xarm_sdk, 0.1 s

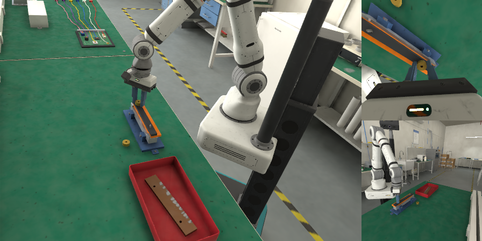R 409 254 81, 0 0 -100, 100 1 0, 25. Base. Camera -50 1059 689, 26 -77 -59, -89 -42 15
arm.set_servo_cartesian([408.6, 253.5, 81.1, 179.9, -0.1, 90.5])
arm.set_gripper_position(191)
base.move(0.0, 0.0, 0.0)

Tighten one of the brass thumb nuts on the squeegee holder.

arm.set_servo_cartesian([408.7, 253.5, 82.0, 180.0, -0.5, 60.5])
arm.set_gripper_position(0)
base.move(0.3, 0.0, 0.0)
